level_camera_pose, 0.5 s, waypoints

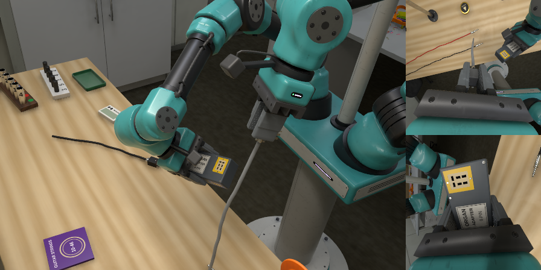R 46 622 666, 76 64 9, -37 55 -75, 60. L 125 388 516, -26 95 -16, -18 11 98, 17. Camera 836, 4 62 78, 100 -7 0
R512655417576564509463555425060 L531597379474595484482511598017

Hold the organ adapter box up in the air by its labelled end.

R530631413593535492465586464050 L531599383473595484482511598000
